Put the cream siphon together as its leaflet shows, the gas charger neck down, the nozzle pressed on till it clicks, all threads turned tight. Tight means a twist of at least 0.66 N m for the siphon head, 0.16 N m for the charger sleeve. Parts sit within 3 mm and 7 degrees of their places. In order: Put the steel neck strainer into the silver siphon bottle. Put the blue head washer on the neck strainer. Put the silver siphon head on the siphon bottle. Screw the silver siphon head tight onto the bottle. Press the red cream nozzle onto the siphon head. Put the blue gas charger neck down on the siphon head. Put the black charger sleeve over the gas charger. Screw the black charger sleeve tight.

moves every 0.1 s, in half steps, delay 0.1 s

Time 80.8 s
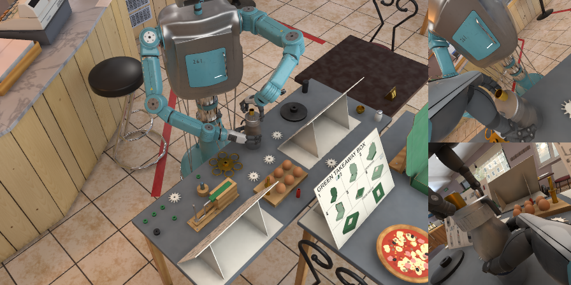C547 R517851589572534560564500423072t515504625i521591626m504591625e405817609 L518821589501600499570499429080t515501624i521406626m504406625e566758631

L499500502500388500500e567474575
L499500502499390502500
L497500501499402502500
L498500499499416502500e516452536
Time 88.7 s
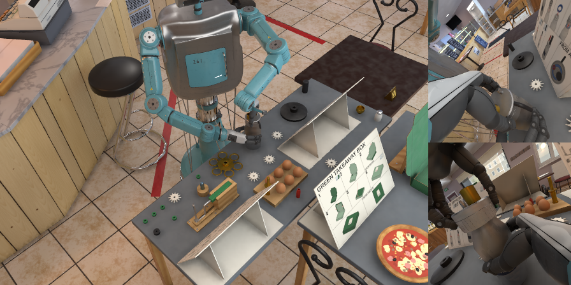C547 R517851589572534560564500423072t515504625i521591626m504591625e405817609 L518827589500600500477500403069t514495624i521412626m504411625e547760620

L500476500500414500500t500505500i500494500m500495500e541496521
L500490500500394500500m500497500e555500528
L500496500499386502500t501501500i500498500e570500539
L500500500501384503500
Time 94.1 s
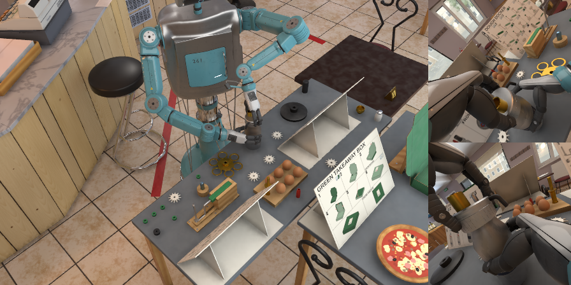C547 R517851589572535560564500423072t515504625i521591626m504591626e405816610 L517828589500600500468500595064t516492624i521414626m503414625e567744634

L501502503500610500500
L503502503500604500500
L504500502499576502500
L502500501501546503500e490466502
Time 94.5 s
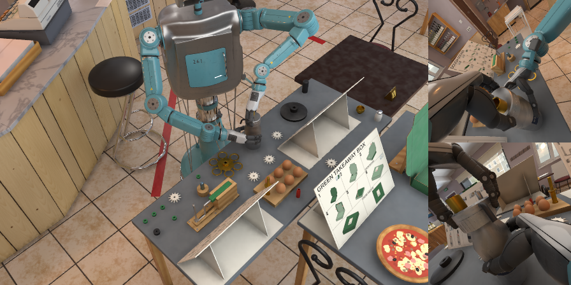C547 R517851589572535560564500423072t515504625i521591626m504591626e405817609 L517828589501600499540500591064t516492624i521414626m503414625e579745647

L501500498502530501500t497483498m501507499
L500500500500528500500
L502500501500528500500
L503500499500526500500e470464484
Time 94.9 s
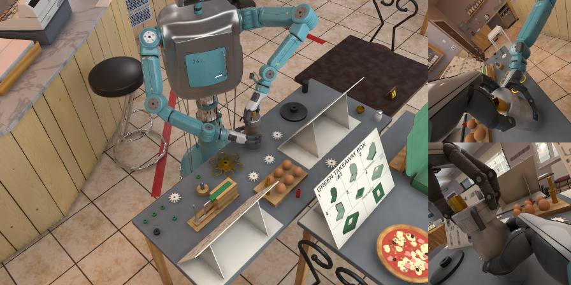C547 R517851589572534560564500423072t515504625i521591626m504591626e405817610 L517828590500600499561501579064t515492624i521414626m504413625e577738647

L503500499501526498500e483482490
L501500498501528498500e508516502
L501502498501536498500
L500502500500546500500e551596523
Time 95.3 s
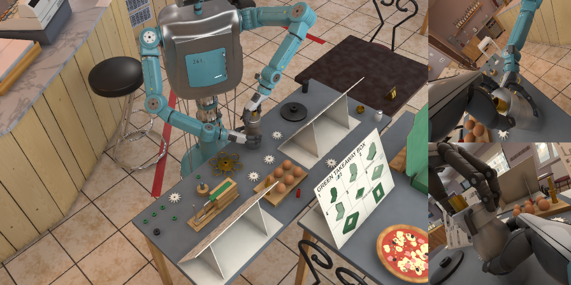C547 R517851589572534560564500423072t516504625i521591626m504591626e405817609 L517828589501600499575500566064t515492624i521414626m504413625e574734645

L504500502500550500500e541596517
L504500502500550500500e521586507
L502500501501566498500t500483499i500510499
L503502499501590498500
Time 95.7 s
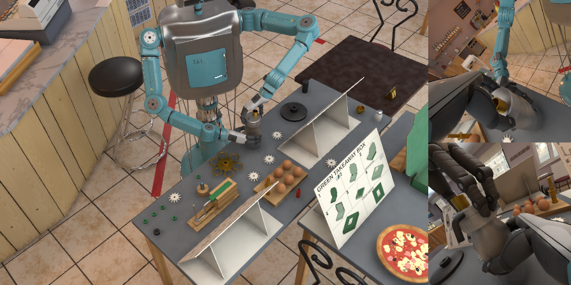C547 R517851589572535560564500423072t515504625i521591626m504591626e405817609 L517828590500600499593500536064t515492624i521414626m504413625e581752648

L503502499503604499500
L503500499503608499500
L503500499501610498500e430518428
L503500499501610498500
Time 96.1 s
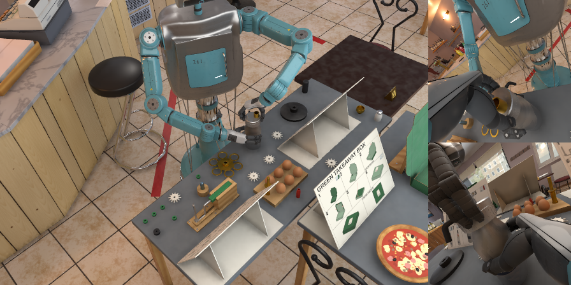C547 R517851589572535560564500423072t515504625i521591626m504591626e405817609 L518828589500600499594500465064t516492624i521414625m504414625e575762639

L501500498501610498500e417502435
L500500500499610497500e418492440
L501500498499610497500
L501500498500608496500e428488460
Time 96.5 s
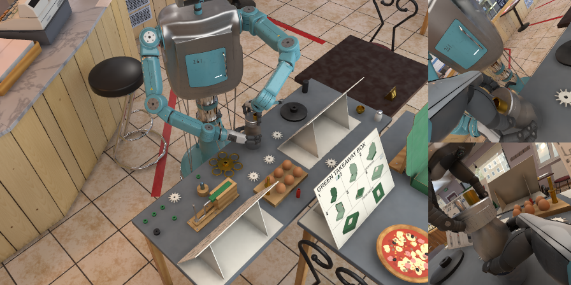C547 R517851589572534560564500423072t515504625i521591626m504591626e405817610 L518828589499600499543500410064t516492624i521414625m504414625e559763626

L501500498500594496500
L500500500500572496500
L500500500499544497500
hold
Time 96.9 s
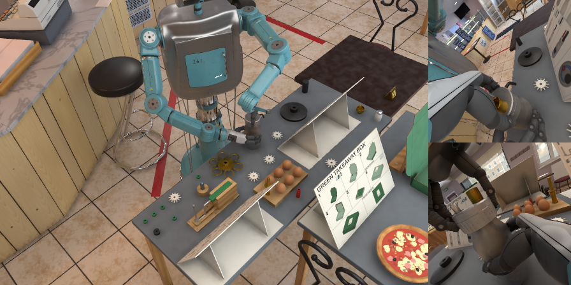C547 R517851589572534560564500423072t515503625i521591626m504591626e405817610 L518828589499600500485500401064t516493624i521414625m504414625e548761620

hold
Lt498485499i500509500m501506499
L500500500500498500500t499493500i500504500m500503500
L500500500500492500500t500501500i500499500m500499500
L500496500500488500500
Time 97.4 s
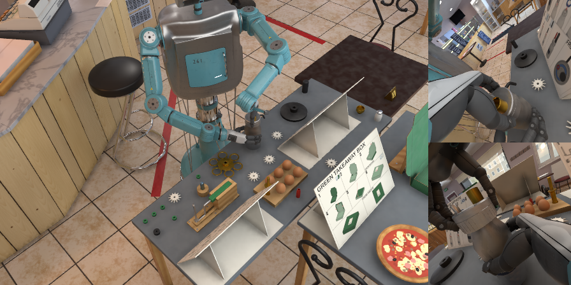C547 R517851589572535560564500423072t515503625i521591626m504591626e405817610 L518828589500600500481500402064t516493624i522414625m504414625e547761620

L500484500498482499500t500501500i500498500m500498500
L500472500498472499500t500502500i500498500m500498500
L500468500500446500500t500503500i500496500m500496500e525482512
L500476500500420500500t500506500i499494500m500493500e538486518
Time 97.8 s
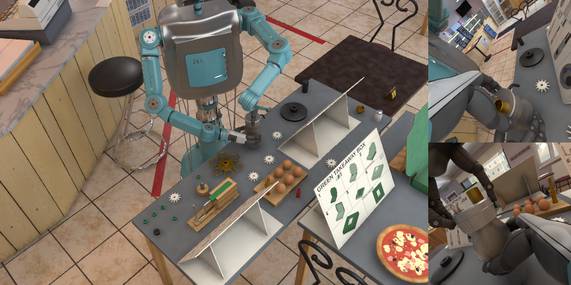C547 R517851589572535560564500423072t515503625i521591626m504591626e405817610 L518826589500600499491499400069t516495624i522411625m504411625e549760621

L500488500500402500500t500505500i499496500m500495500e558500531
L499496502500392500500t500503500m500498500e571504542
L499500502501388503500
L499500502499388502500e583494565
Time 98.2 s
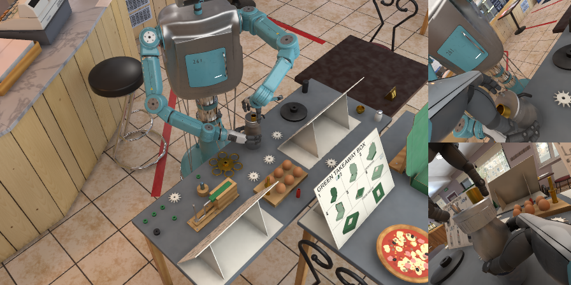C547 R517851589572535560564500423072t515503625i521591626m504591626e405817610 L518822589501600499556499417080t516501624i521406625m504405625e560759627

L501502503499388502500
L499500502499386502500e573478576
L499500502499386502500
L499502502497390501500
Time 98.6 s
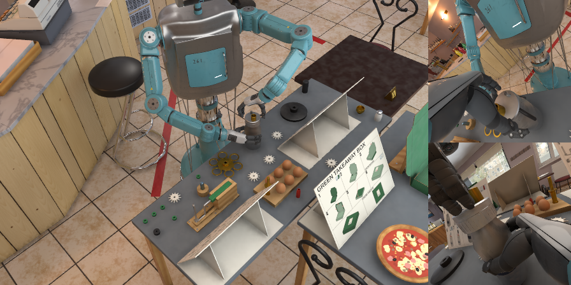C547 R517851589572535560564500423072t515503625i521591626m504591626e405817610 L518822589502600500599499484080t516501624i521406625m504406625e576757640

L499506502497408501500e526458543
L497512501497426501500
L497518501499436502500
L497524501499450502500
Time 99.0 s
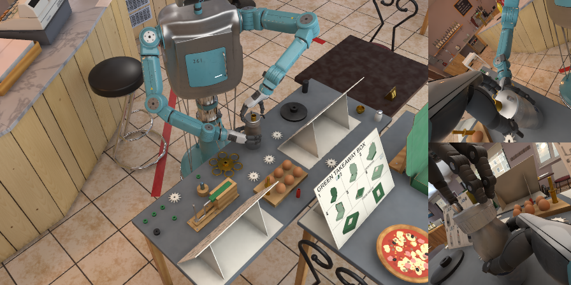C547 R517851589572535560564500423072t515503625i521591626m504591626e405816610 L518823589502600500587498549080t516501624i521406625m504406625e582748650

L499524502499464502500e494490495
L499518502499480502500e497500497
Le502506501
L500500500500498500500
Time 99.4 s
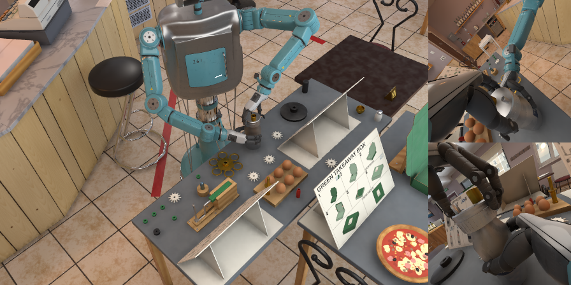C547 R517851589572534560564500423072t515503625i521591626m504591626e405817610 L517828590501600500571500570080t516501624i521406625m504406625e580744649

hold
hold
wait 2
L499500497t500494500i500506500m500505500
Le504510502
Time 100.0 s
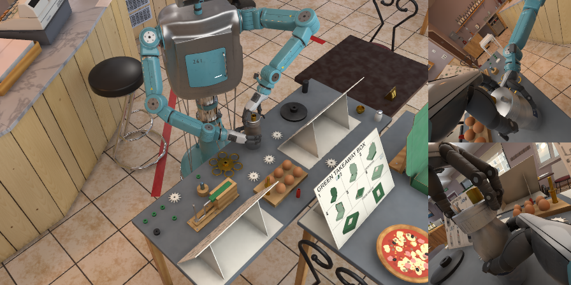C547 R517851589572535560564500423072t515503625i521591626m504591626e405817609 L517828590501600500570500571080t516501624i521406625m504406625e580745649

L499500497t499494500i500506500m500505500
Lt499494500i500506500m500505500e504512502
L499500497500504500500t500494500i500506500m500505500e505516503
L501500498500510500500t500499500i500501500m500505500e504516502
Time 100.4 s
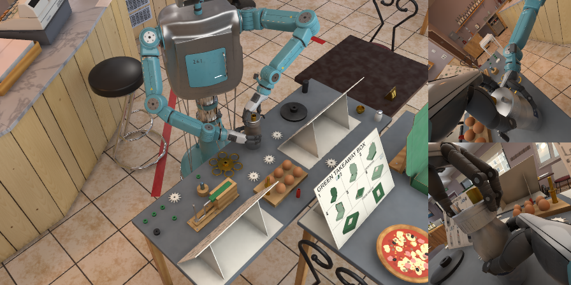C547 R517851589572535560564500423072t515503625i521591626m504591626e405817609 L517828589501600500570500571067t515495624i521413625m504413625e581746649

L502500501500520500500i500501500m500501500e505518503
L500500500500526500500t499486500i500509500m500503500
L500500500500528500500t500473498i500517499m500507499
L500500500500530500500t500464494i500523497m500511498
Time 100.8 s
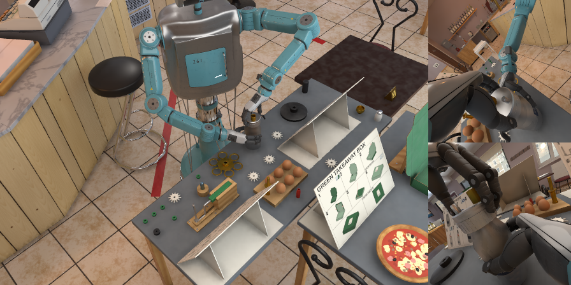C547 R517851589572535560564500423072t515503625i521591626m504591626e405816610 L517828589501600500580500561065t516494624i521414625m504414625e582750650

L500500500500530500500
L500500500500530500500t500465494i499524497m501512498
L500500500500530500500
L500500500500530500500
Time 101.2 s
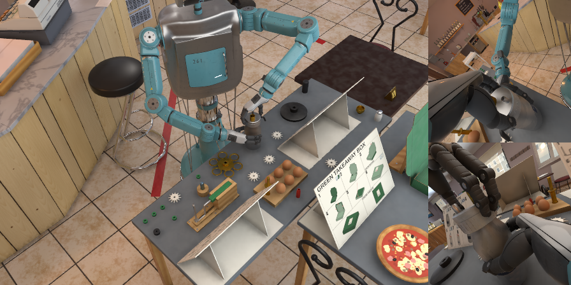C547 R517851589572535560564500423072t515504625i521591626m504591626e405817610 L517828589501600500590499543063t516492625i522415625m504415625e582754649

L500500500500530500500
L500500500500530500500
L500500500500530500500
L500500500500530500500
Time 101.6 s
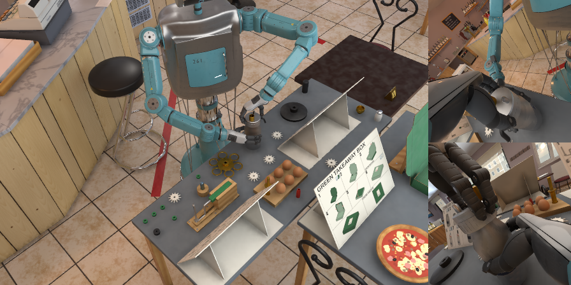C547 R517851589572535560564500423072t515503625i521591626m504591626e405817610 L517828589501600500597499523063t516493625i521415625m504415625e581758647

L500500500500530500500
L500500500500530500500e485504480
L500500500500530500500
L500500500500530500500
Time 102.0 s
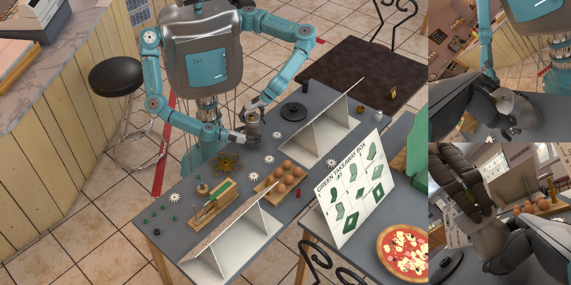C547 R517851589573535559563500423072t515503625i521591626m504591626e405817610 L517828589501600500600499502063t518493625i521415625m504415625e579761644

L500500500500530500500t496465493
L500500500500530500500
L500500500500524500500t493465493
L499500502500518500500
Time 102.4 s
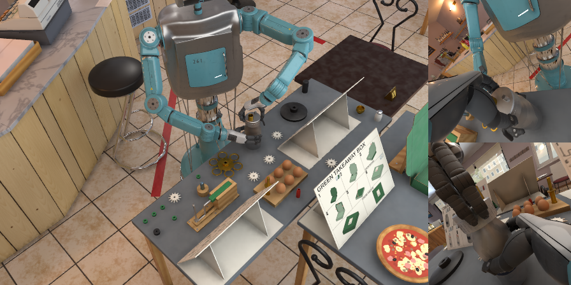C547 R517851589573535559563500422072t516503625i521590626m504591626e405817610 L517828589500600500599500483062t521492625i520415625m503415625e576762641

L501500503500514500500
L501500503500514500500t491466493m502511498
L502500501501514498500
L500500500501514498500
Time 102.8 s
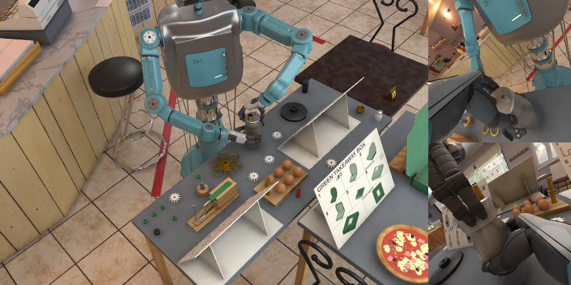C547 R518852589573535559563500422071t517504625i521589625m504591626e405817610 L517828589500600499597500476062t520492625i520414625m503415625e575763639

L500500500500514500500t490466493
L502500501500514500500
L504500502501514498500
L502500501501514498500
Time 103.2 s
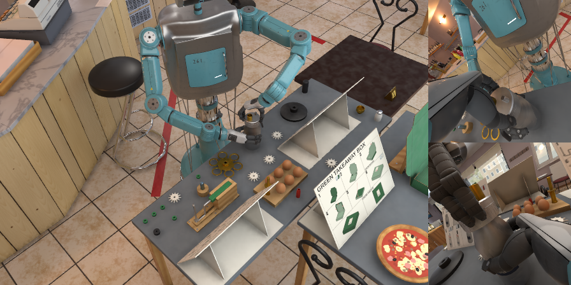C547 R518852589573534559563500422070t517505625i521589625m504590626e405817610 L517828589500600499595500469063t517492624i520414625m503414625e573763638

L501500503501514498500
L501500503501514498500e491494491
R500500500500500500500t498532496m501488499 L500500500500500500500t492466493i501524497m503513498
hold
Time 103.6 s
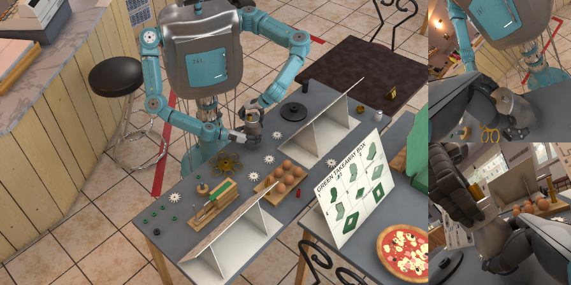C547 R518852589574534558562499422069t517505625i521589625m504590626e405817610 L517828589500600500593500464063t517492624i520414625m503415625e572763636

hold
hold
hold
L502500501500514500500
L502500501500526500500
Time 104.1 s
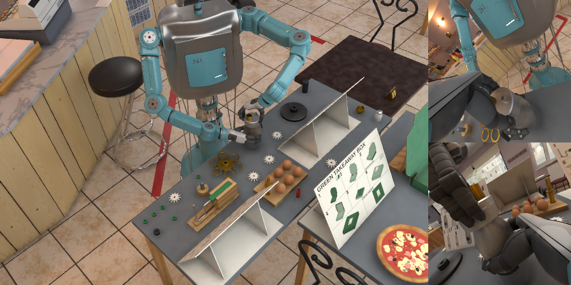C547 R518852589574534557561500421069t517505625i521589625m504590626e405817610 L517828589500600500594500467063t515492624i521414625m504414625e572763637

L500500500500534500500
Rt497531496 L500500500501534498500
R500500500500500500500 L500500500500498500500
hold
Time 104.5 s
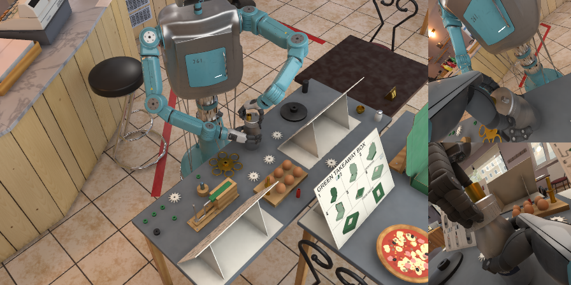C547 R518852590575534557561500421066t517507624i521588625m504589626e405817610 L517828589499600500587501451063t515492624i521414625m504414625e569764634

hold
hold
Lt500467494
Rt497525498i500484500m500492499 Lt500472496i499520498m501512498
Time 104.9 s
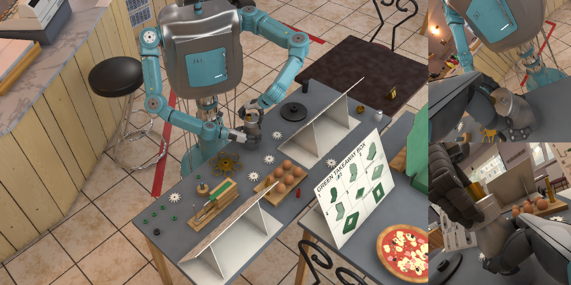C547 R518852590575534556560500420065t517507624i521587625m505588626e405817610 L517828589499600500591501458063t511492624i522415625m505413625e570764635

Rt498510500i500493501m500497500 Lt500488500i500509500m500505500
Rt500499500i500501500m500501500 Lt499500500i500499500m500499500
Rt500499500m500501500 Lt500501500i500499500
Rt500499500i500501500m500502500 Lt499501500i500498500m500498500
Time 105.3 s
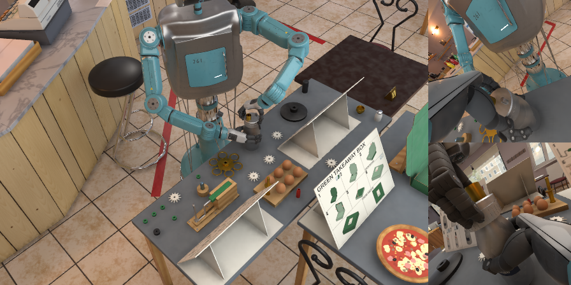C547 R518852590575534557560500420068t517506624i521589625m505589626e405817610 L517828589499600500590501457065t511493624i522414625m504413626e570764635

Rt500499500i500501500m500502500 Lt500502500i500498500m500498500
Rt500496500i500504500m500505500 Lt500504500i500496500m500496500
Rt499490500i500510500m500509500 Lt502510500i500491500m500490500
Rt499487500i500515499m500513500 Lt503509500m500489499
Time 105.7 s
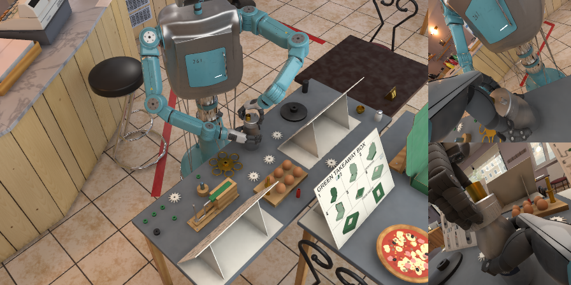C547 R518852590575534557561500421074t517503624i521591625m505592626e405817610 L517828589499600500590501457071t511495624i522410625m504408626e570764635

Rt498490499i500510499m500508499 Lt504505500i499496500m500494500
Ri500503500 Lm500501500
Rt499499500i500498501 Lm500504500
R498500499
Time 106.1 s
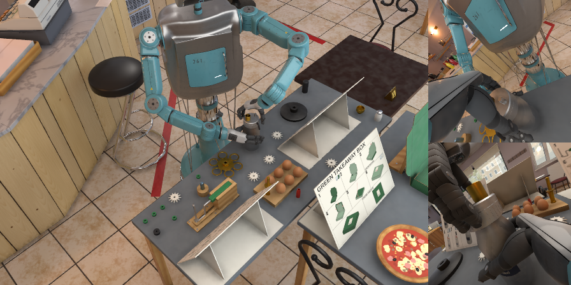C547 R518852590575534557561500421096t515490624i521605624m505603625e405817610 L517828589499600500590501457087t514503624i521403625m504400625e570764635

R488496492 L500492500m500502500
R475488482i500498501 L500480500
R460480468 L500466500
R448474460 L500456500e505474504
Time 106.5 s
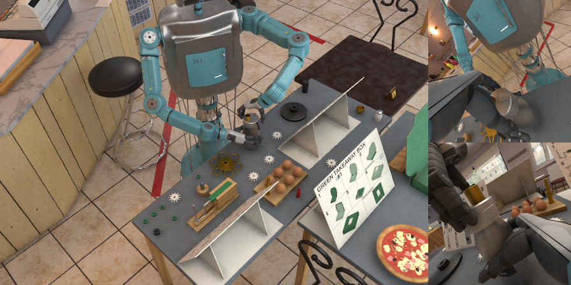C547 R516851588575534557561500421096t515490624i521603625m505603625e403817610 L517826589499600500590501457085t515503624i521403625m504403625e571764635

R446464460i500501500 L500452500e502470501
R454454466 L498452499
R471452478 L500462500
R488460492 L500472500
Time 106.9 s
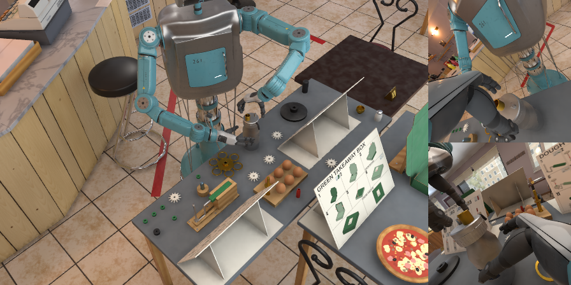C547 R506843580575534557561500421096t515490624i521603625m505603625e394812606 L517817589499600500590501457085t515503624i521403625m504404625e571758636

R498474499 L500484500
hold
hold
hold
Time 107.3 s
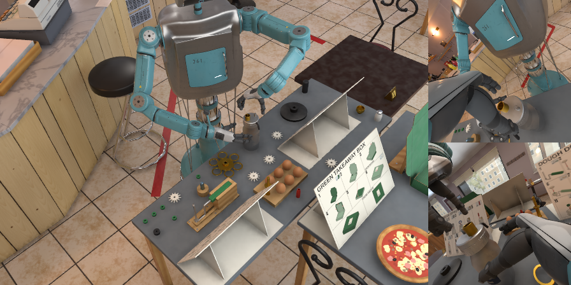C547 R504838579575534557561500421096t515490624i521602625m505603625e391809603 L517813589499600500590501457085t515503624i521403625m504404625e571757636

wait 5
R502500501
hold
hold
hold
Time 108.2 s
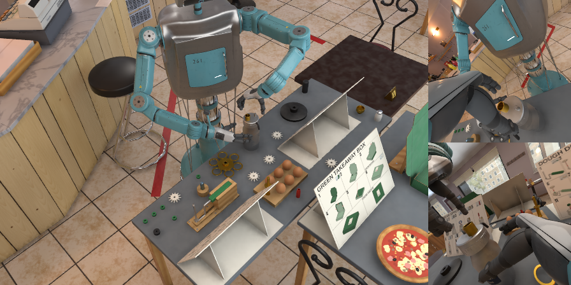C547 R504838579575534557561500421096t515490624i521602625m505603625e391809603 L517813589499600500590501457085t515503624i521403625m504404625e571757636

R505510504 L498504499500490500500
R510520507 L496510498500478500500
R516532512500498500500 L496516500500466500500
R522536515 L496520500500458500500
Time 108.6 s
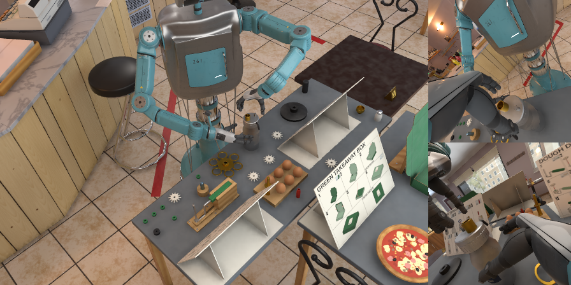C547 R506840580575534557561500421096t515490624i521602625m505603625e392810604 L516814588499600500594501466085t515503624i521403625m504404625e572757637

R528540520500498500500 L495526497501456498500e520500523
R530536521500498500500 L495530497500458500500e519498522
R529530522 L496534498500472500500
R529522522 L497536501500488500500
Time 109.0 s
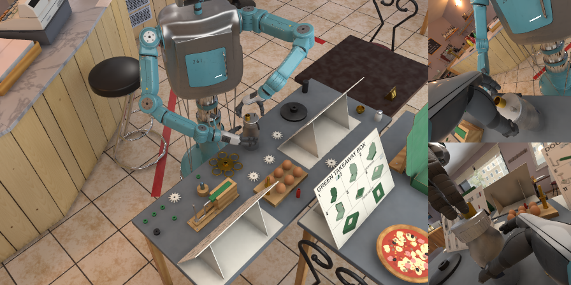C547 R511848584573534559563500422096t515490624i521602625m505603625e399815608 L515820588500600500600500495085t515503624i521403625m504404625e576758641

R527516519 L500532500
R521512516 L500524500
R517510515e513500500 L500520500
R514510513e510500498 L500516500
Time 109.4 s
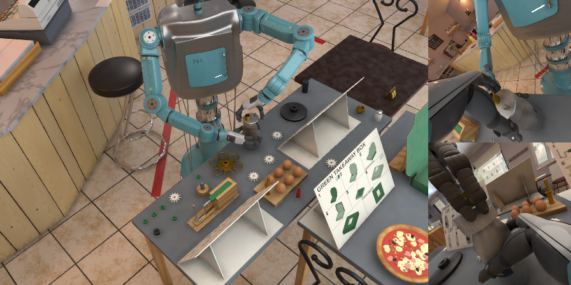C547 R516851588573534559562500422096t515490624i521602625m505603625e404817611 L515826588500600500600500498085t515503624i521403625m504404625e577760642

Re506500501
hold
R502500501 L500500500
hold
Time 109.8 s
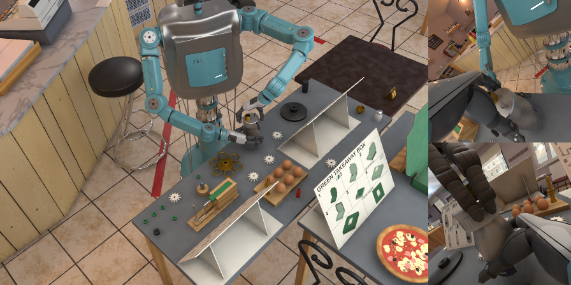C547 R517852589574534559562500422096t515490624i521603625m505603625e405817610 L515828588500600500600500498085t515503624i521403625m504404625e577761641

Rt501501500
hold
hold
hold
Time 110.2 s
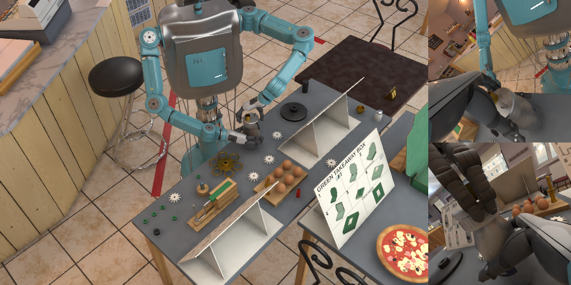C547 R518852589574534559562500422096t515491624i521603625m505603625e406817611 L515828588500600500600500498085t515503624i521403625m504404625e577762641

Rt500505501i500502499m500497500 Lt500497500i500502500m500503500
Rt500508501m500495500 Lt500495500i500505500m500505500
Rm500495500 Lt500495500m500505500
Rt499500500m499495500 Lt500495500i500504500m500505500
Rm499495500 Lt500495500i500505500m500505500
